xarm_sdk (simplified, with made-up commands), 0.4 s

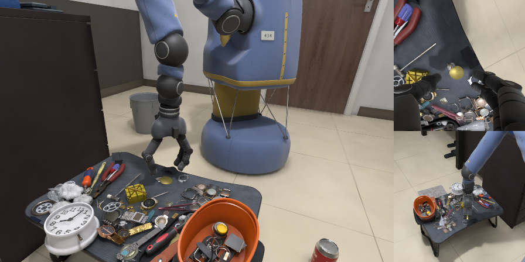R 482 -622 316, -2 -3 -100, -18 98 -3, 68, tips 0 -52 177, 15 38 178, -15 38 178. Camera 1090 -769 717, -85 34 -40, 36 93 3
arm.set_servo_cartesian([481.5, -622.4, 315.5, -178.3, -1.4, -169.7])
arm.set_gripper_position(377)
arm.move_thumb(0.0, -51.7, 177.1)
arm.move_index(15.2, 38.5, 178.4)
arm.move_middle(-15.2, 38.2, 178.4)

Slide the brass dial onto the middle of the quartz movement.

arm.set_servo_cartesian([479.5, -627.5, 311.9, -178.3, -2.6, -152.1])
arm.set_gripper_position(201)
arm.move_thumb(0.0, -32.8, 177.1)
arm.move_index(15.2, 25.1, 178.5)
arm.move_middle(-15.2, 24.7, 178.4)
